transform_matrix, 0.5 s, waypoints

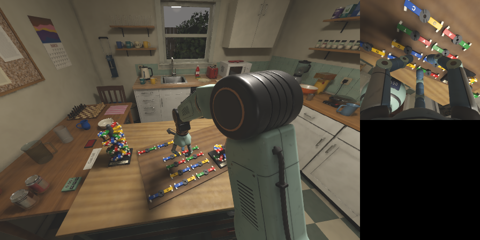R 454 -31 1038, 0 -2 -100, 0 -100 2, 34, tips 0 -25 146, 22 13 146, -22 12 147. Base. Head -25 35. Camera 50 173 1573, 75 -35 -57, -42 -91 0
matrix: 1.000 -0.004 -0.001 0.454 -0.004 -1.000 -0.017 -0.031 -0.001 0.017 -1.000 1.038; gripper: 0.034; thumb: 0.000 -0.025 0.146; index: 0.022 0.013 0.146; middle: -0.022 0.012 0.147
base: 0.000 0.000 0.000
head: -0.436 0.603

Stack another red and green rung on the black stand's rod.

matrix: 1.000 0.000 0.000 0.478 -0.001 -1.000 -0.007 0.053 0.000 0.007 -1.000 0.960; index: 0.023 0.013 0.146; middle: -0.022 0.012 0.146
head: -0.433 0.603
